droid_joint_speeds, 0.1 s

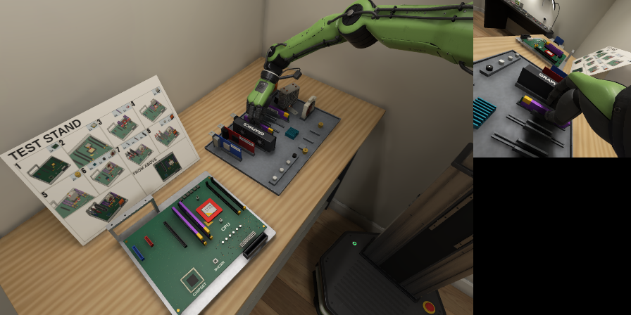R joints -49 69 39 61 63, 158 -663 53, 13 7 -99, 97 18 14, 13, tips 15 33 124, 24 61 125, 6 60 125, -10 40 66. Torso joints 784. Base. Camera 684 -168 730, -41 -48 -78, -76 65 0

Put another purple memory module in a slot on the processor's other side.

[0.01, -0.06, 0.07, -0.17, -0.05, 0.87, 0.000, 0.000, 0.000, 0.000, 0.000, 0.000, 0.000, 0.000, 0.000, 0.000, 0.000, 0.000, 0.000, 0.000, 0.000, 0.00]
